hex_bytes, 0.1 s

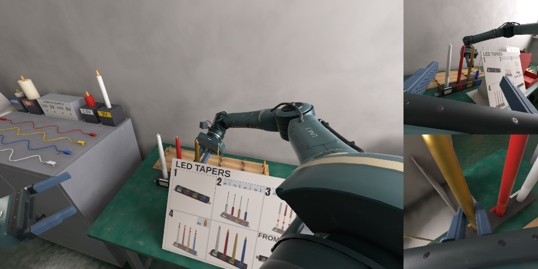R -16 460 466, -51 58 -64, -78 0 63, 17. L -336 353 260, 80 -7 59, 59 5 -80, 110. Base. Head -39 34. Camera 613, 0 56 83, 100 0 0

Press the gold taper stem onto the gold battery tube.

81D8017E6800800800FFF800800800800800800000800800800800800
